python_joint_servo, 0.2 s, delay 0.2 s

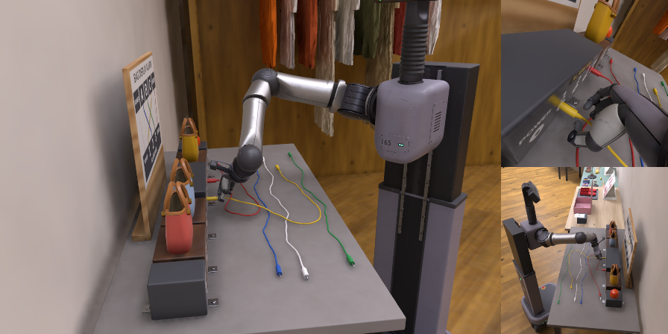R joints 117 52 35 101 74 91 4, 465 -373 39, 34 -27 -90, -63 -77 0, 13, tips 14 22 91, 14 57 91, 5 37 62, -8 34 55. Torso joints 765. Base. Camera 1209 509 562, -66 -66 -35, -70 72 -4
arm.servo_j([2.045, 0.906, 0.618, 1.767, 1.287, 1.583, 0.078])
arm.gripper.move(0.013)
arm.move_thumb(0.014, 0.022, 0.091)
arm.move_index(0.014, 0.057, 0.091)
arm.move_middle(0.005, 0.037, 0.062)
arm.move_ring(-0.008, 0.034, 0.055)
torso.move(0.765)
base.move(0.000, 0.000, 0.000)

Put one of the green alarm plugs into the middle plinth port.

arm.servo_j([2.158, 0.880, 0.662, 2.095, 1.198, 1.643, 0.071])
arm.move_index(0.014, 0.058, 0.091)
arm.move_ring(-0.008, 0.034, 0.056)
